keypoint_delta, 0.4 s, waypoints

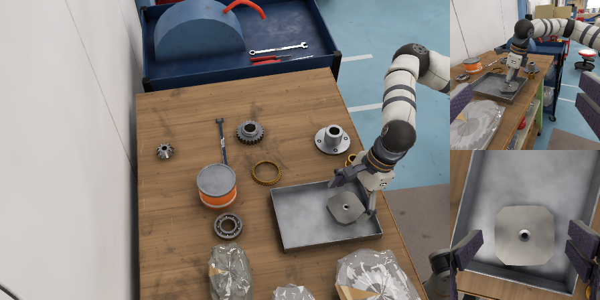R 251 946 549, -32 94 -13, -37 0 93, 101. L 484 758 310, -51 12 85, 86 4 51, 120. Camera 1840, -5 79 61, 100 6 0

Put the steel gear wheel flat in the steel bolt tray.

R471444541478496502501496509 L500500500
